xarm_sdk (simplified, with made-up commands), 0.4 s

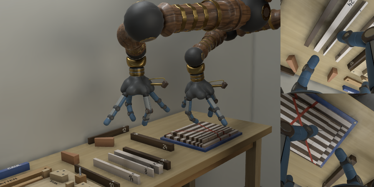R 395 146 140, 3 -22 -98, 16 96 -21, 57, tips 0 -38 179, 145 0 158, 0 38 179, -144 0 159. L 437 474 187, 1 0 -100, -100 8 -1, 60, tips 0 40 179, 144 0 160, 0 -40 179, -144 0 159. Base. Camera -682 1307 590, 78 -59 -21, -61 -79 -4
right.set_servo_cartesian([394.9, 146.4, 139.9, -167.8, 3.8, 171.4])
right.set_gripper_position(246)
right.move_thumb(0.0, -38.3, 179.1)
right.move_index(145.3, 0.0, 158.2)
right.move_middle(0.1, 37.9, 178.5)
right.move_ring(-143.5, 0.2, 159.5)
left.set_servo_cartesian([436.7, 474.0, 187.2, -179.6, -0.1, -94.4])
left.set_gripper_position(263)
left.move_thumb(0.0, 40.1, 178.5)
left.move_index(143.7, 0.0, 159.6)
left.move_middle(-0.4, -40.0, 178.5)
left.move_ring(-144.2, -0.3, 159.3)
base.move(0.0, 0.0, 0.0)

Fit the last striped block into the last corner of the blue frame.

right.set_servo_cartesian([352.9, 113.2, 230.9, -176.5, 1.2, 134.5])
right.move_thumb(0.0, -38.3, 178.3)
right.move_index(145.7, 0.0, 158.0)
right.move_middle(0.1, 38.0, 178.5)
right.move_ring(-145.0, 0.2, 157.6)
left.set_servo_cartesian([436.8, 473.1, 187.7, -179.6, -0.1, -94.4])
left.move_thumb(0.0, 39.9, 178.5)
left.move_index(146.3, 0.0, 157.2)
left.move_middle(-0.3, -40.1, 178.5)
left.move_ring(-146.0, -0.3, 157.8)
base.move(0.0, 0.1, 0.0)
